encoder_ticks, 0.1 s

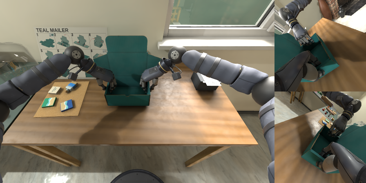R joints 80 35 -83 89 106 -62 -43, 534 -58 850, 0 0 -100, 0 100 0, 4, tips 15 37 124, 21 55 125, 4 56 125, -13 56 122, -29 55 110. L joints 68 44 -66 90 103 -74 -51, 534 150 848, 0 0 -100, 0 100 0, 4, tips 14 -36 124, 18 -54 125, 4 -55 125, -13 -55 122, -29 -54 110. Torso joints 591. Base. Head 0 49. Camera 128 0 1300, 66 0 -75, 0 -100 0
2958,2447,1098,3057,3256,1345,1556,4,15,37,124,21,55,125,4,56,125,-13,56,122,-29,55,110,2822,2551,1297,3068,3217,1209,1466,4,14,-36,124,18,-54,125,4,-55,125,-13,-55,122,-29,-54,110,591,0,0,2048,2048,2603

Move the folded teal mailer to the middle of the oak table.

2949,2447,1095,3059,3246,1356,1561,0,19,69,108,20,39,118,4,48,121,-12,50,119,-28,51,109,2811,2555,1297,3068,3211,1221,1465,0,19,-70,108,20,-38,117,5,-48,122,-12,-51,120,-28,-49,108,591,0,0,2048,2048,2603
